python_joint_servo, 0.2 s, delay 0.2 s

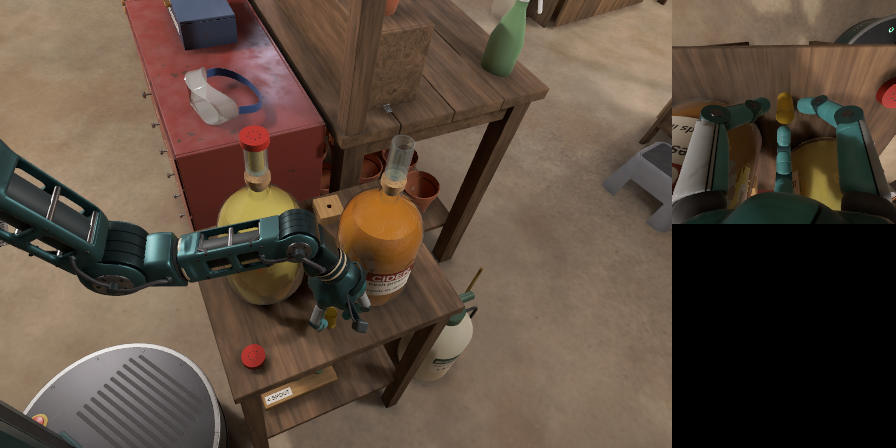R joints 49 20 82 -11 -64 -163, 385 -375 770, 0 0 -100, -44 90 0, 38, tips 0 -28 152, 24 14 152, -24 14 152. Torso joints 652. Base. Camera 20 -540 1559, 55 27 -79, 53 -84 8
arm.servo_j([0.851, 0.356, 1.433, -0.189, -1.118, -2.848])
arm.gripper.move(0.038)
arm.move_thumb(0.000, -0.028, 0.152)
arm.move_index(0.024, 0.014, 0.152)
arm.move_middle(-0.024, 0.014, 0.152)
torso.move(0.652)
base.move(0.000, 0.000, 0.000)

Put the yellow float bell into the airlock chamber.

arm.servo_j([0.851, 0.354, 1.429, -0.190, -1.112, -2.847])
arm.gripper.move(0.027)
arm.move_thumb(0.000, -0.020, 0.152)
arm.move_index(0.017, 0.010, 0.152)
arm.move_middle(-0.017, 0.010, 0.152)
